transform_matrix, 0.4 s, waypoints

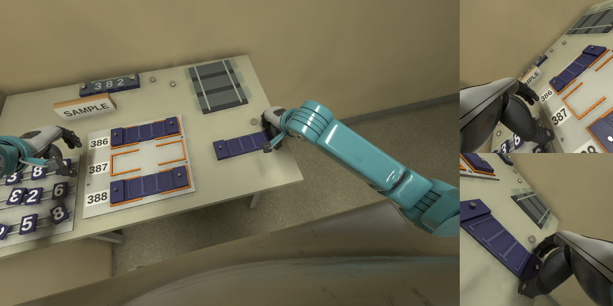R 440 -227 22, 0 -7 -100, 100 3 0, 69, tips 15 5 124, 21 88 125, 4 89 125. L 455 293 99, 0 0 -100, -100 0 0, 66, tips 15 -6 124, 21 -87 126, 4 -87 125. Base. Camera 134 -16 556, 46 -12 -88, -25 -97 0
right matrix: -0.031 1.000 0.004 0.440 0.997 0.031 -0.075 -0.227 -0.075 0.002 -0.997 0.022; gripper: 0.069; thumb: 0.015 0.005 0.124; index: 0.021 0.088 0.125; middle: 0.004 0.089 0.125
left matrix: 0.001 -1.000 0.002 0.455 -1.000 -0.001 0.001 0.293 -0.001 -0.002 -1.000 0.099; gripper: 0.066; thumb: 0.015 -0.006 0.124; index: 0.021 -0.087 0.126; middle: 0.004 -0.087 0.125
base: 0.000 0.000 0.000

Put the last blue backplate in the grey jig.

right matrix: -0.031 1.000 0.005 0.440 0.997 0.031 -0.074 -0.227 -0.074 0.002 -0.997 0.019; gripper: 0.057; thumb: 0.015 0.013 0.124; index: 0.021 0.080 0.125; middle: 0.004 0.081 0.125
left matrix: 0.001 -1.000 0.003 0.455 -1.000 -0.001 0.001 0.293 -0.001 -0.003 -1.000 0.098; index: 0.021 -0.088 0.126; middle: 0.004 -0.088 0.125
